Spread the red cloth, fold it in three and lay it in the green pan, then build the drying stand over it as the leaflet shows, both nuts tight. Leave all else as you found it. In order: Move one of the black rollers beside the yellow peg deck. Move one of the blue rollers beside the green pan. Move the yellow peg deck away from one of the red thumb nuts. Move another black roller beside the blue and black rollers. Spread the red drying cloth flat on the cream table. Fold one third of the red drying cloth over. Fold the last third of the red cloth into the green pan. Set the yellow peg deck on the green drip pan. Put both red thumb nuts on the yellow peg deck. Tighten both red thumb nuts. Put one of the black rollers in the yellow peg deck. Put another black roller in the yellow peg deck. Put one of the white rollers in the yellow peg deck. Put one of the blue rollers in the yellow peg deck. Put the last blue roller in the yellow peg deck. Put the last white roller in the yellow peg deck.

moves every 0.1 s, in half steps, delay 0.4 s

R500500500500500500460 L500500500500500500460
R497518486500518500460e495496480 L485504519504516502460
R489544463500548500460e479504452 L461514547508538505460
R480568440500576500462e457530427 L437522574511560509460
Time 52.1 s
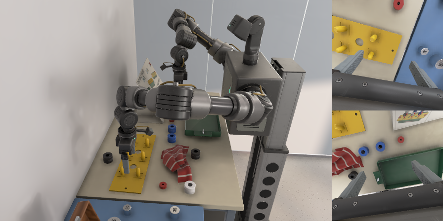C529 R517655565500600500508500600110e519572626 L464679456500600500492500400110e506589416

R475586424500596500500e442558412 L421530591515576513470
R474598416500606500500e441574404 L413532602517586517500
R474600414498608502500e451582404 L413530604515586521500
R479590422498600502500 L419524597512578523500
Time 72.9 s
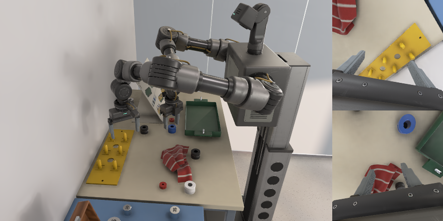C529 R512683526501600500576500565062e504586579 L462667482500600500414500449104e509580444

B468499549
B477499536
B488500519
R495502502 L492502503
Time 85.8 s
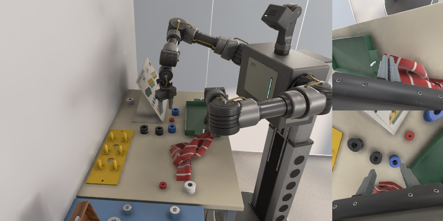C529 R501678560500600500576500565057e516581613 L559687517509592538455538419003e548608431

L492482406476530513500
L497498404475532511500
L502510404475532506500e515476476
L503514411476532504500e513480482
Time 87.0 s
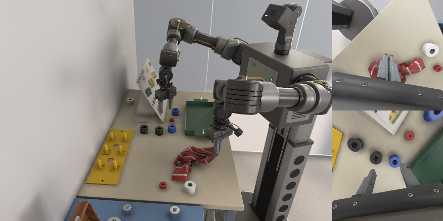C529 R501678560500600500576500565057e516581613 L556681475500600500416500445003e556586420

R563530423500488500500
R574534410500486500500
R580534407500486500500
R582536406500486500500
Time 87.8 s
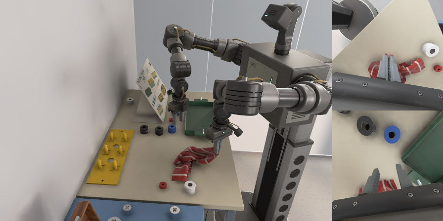C529 R521687536500600500568500574040e510588588 L556681475500600501416501445003e556586420

R528512467
R509504491
hold
hold
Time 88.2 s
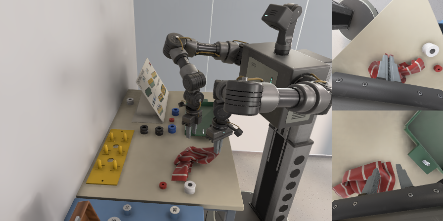C529 R536694519500600500561500579040e512593567 L556681475500600501416501445003e556586420

hold
hold
R501500498
L500500500
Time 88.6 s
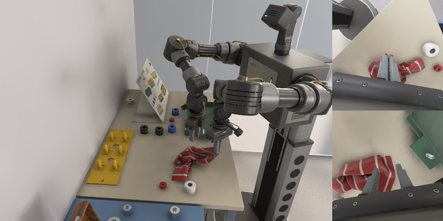C529 R536694519500600500561500579040e512593565 L556681475500600501416501445003e556586419

hold
hold
R499514502500498500474
R501530503
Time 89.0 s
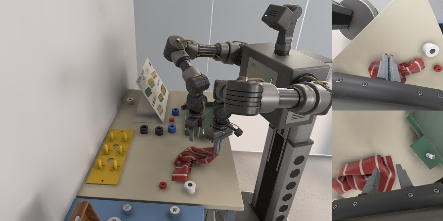C529 R537694519500600500561500579040e512593565 L556681475500600501416501445003e556586419

R503540503500498500500
R503540503500496500500
R504540506
R502538505
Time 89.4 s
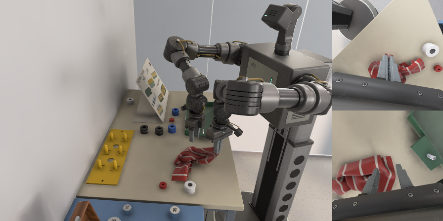C529 R537697519500600500560500580028e512596565 L556681475500600501416501445003e556586419

R501530503499498502500
R502522501
R502518501
R502518501
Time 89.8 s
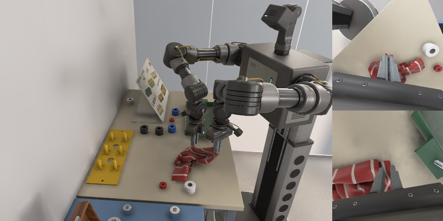C529 R537706520500600500559500581014e511603564 L556681475500600501416501445003e556586419

R507512510
R513506519
R517506525
R517506525
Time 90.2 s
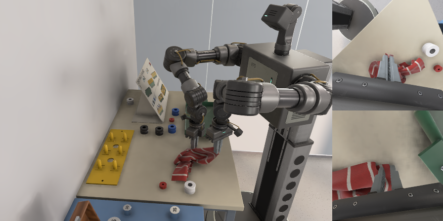C529 R537710520499600500558501581014e511607564 L556681475500600501416501445003e556586419

R518506528
R517504525
R510488516
R502466505503500499526
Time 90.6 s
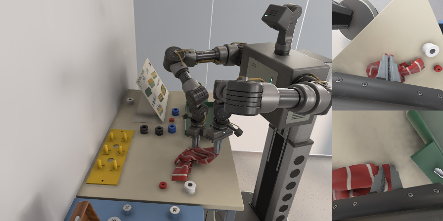C529 R540710524499600499558501581015e510607566 L556681475500600501416501445003e556586419

R494448493
R494444489
R495464491
hold
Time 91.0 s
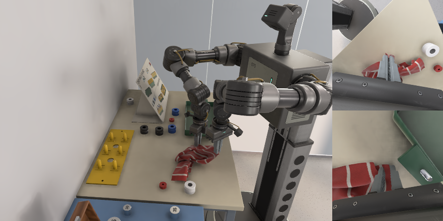C529 R542705527499600500558501581014e510605567 L556681475500600501416501445003e556586419

hold
hold
hold
hold
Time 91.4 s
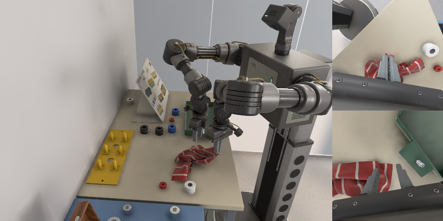C529 R541699525499600500558500581041e511598567 L556681475500600501416501445003e556586419

R522492499500530500497e505490485
R541492497500558500500
R534520498500552500500
R516554498500528500500
R502560501500512500500
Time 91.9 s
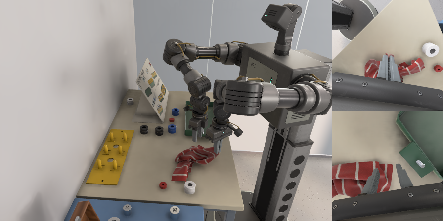C529 R541699525500600500560500580041e511597566 L556681475500600501416501445003e556586419

R496544498
R488522492
R481508485500500500500
R480506482
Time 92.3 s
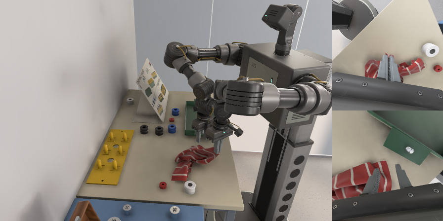C529 R547705525499600500581500558038e511605562 L556681475500600501416501445003e556586419

R482510485
hold
R496508498500498500494
R498508499501496498500
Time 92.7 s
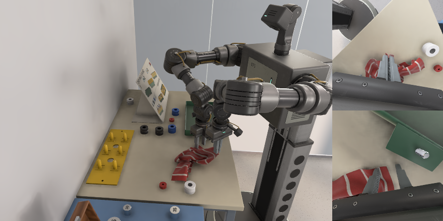C529 R544709523500600500582500557038e511608562 L556681475500600501416501445003e556586419

R498508499501496498486
R501508503501496498500
R503508503501496498492
R503508503503496499500
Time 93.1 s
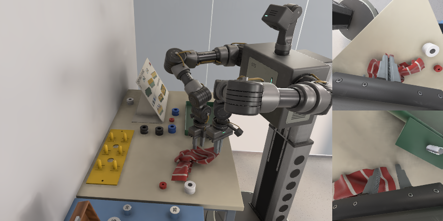C529 R543710521499600500581501558036e511608562 L556681475500600501416501445003e556586419

R503508503503496499492
hold
R503508503501496498495
hold
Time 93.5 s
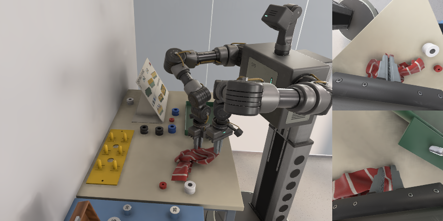C529 R542710521499600499580501560016e511608562 L556681475500600501416501445003e556586419

R502508505503496499500
R500506504503496499500
R501506503503496499500
R501504503503496499500
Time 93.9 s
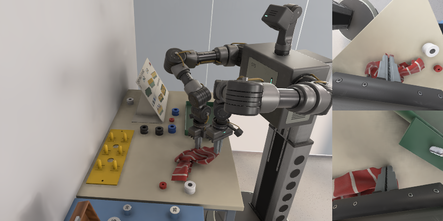C529 R542710521499600499578501562002e511608563 L556681475500600501416501445003e556586419

R501502503
R501502503
hold
hold
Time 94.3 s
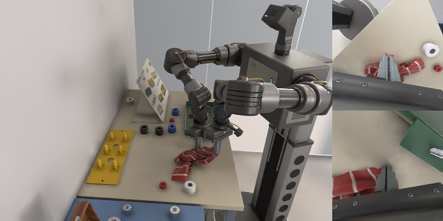C529 R542710521499600499577501564002e511608562 L556681475500600501416501445003e556586419

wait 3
R501490503
R501474503 L500498500
R500450500500498500500e501452503 L500494500
R500430500e505436504 L500490500499500502500
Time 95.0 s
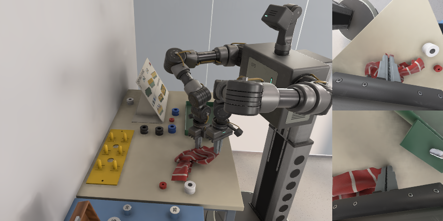C529 R542710521500600500577500564002e511608562 L556681475500600501416501445003e556586419

R493416501499504502500e505422513 L489476500499504506500
R482408505500508504500 L477460498500508511500
R466402507500514509500 L456438495501512518500
R454398510501520512500 L439422494500516524500
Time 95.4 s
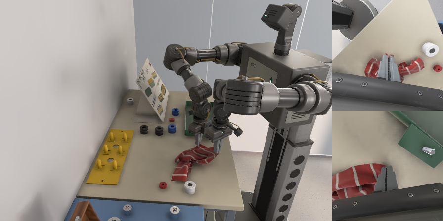C529 R542698521499600500576501565002e512599563 L556679475500600500416500445003e556585419

R443396509501524513500 L426410493500520529500
R437396509500524515500 L419408494499520530500
R439402509500522515500 L419416494497518527500e531450490
R438404511500522515500e533422533 L419422494496518524500e528456497
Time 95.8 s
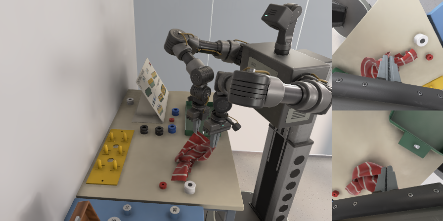C529 R534677523492600500583506555002e514581568 L545665474486599501412488454003e561576417

R436410510499520513500e542416528 L420428497496516524500e521466498
R432410509497520512500e542424528 L418428498496514523500e516474499
R429412507497518512500e534444526 L414430496496514523500e512480503
R426414508497518512500e531456523 L411434497495516522500e507484508
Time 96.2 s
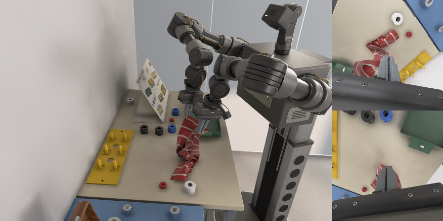C529 R521656525482598501590516541002e519564576 L528648472468595503410470467003e567565415

R423416511497520512500e539448516 L407436497495516522500e501486512
R422420513495520511500e538452508 L404438498495514522500
R423424511495518511500 L407440497493512521500
R421428510495518511500 L405444496494512519500
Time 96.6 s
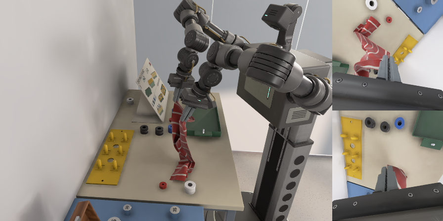C529 R506638526475597502593524528002e527551582 L510633472454589504413456478003e570561416

R417430513495518511500 L401446497494512519500
R418434516496516509500 L400450494492512518500
R416434517496516509500 L398450493492512518500e483496538
R416438517495518511500 L397452495493512516500
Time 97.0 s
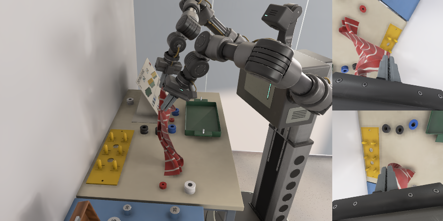C529 R491624528469595502594530516002e533544584 L493622471444583505417445487003e568559420

R416442517495518511500 L397454495493512516500
R416446517494516508500 L400458494491510516500
R432460513495512506500 L421470495492508512500
R454474510498508505500 L444480499496506509500
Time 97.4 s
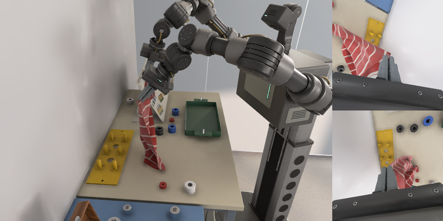C529 R474610532464593503593536503002e535542580 L472612469436576505423436497003e565558428

R478486505 L471490500
hold
hold
hold
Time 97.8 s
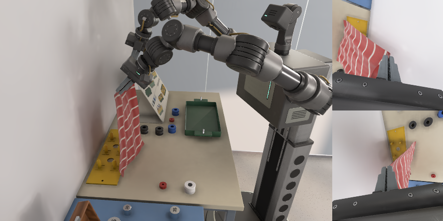C529 R459601535460591503591540493002e535544573 L453604468430571506429430506003e559561438

hold
hold
L498502499
R499500502
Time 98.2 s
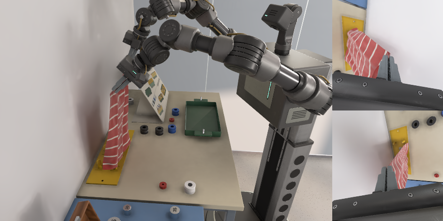C529 R459600535459591504591541493002e535544572 L453604468429570506430429506003e559561439

L500500500
hold
hold
hold
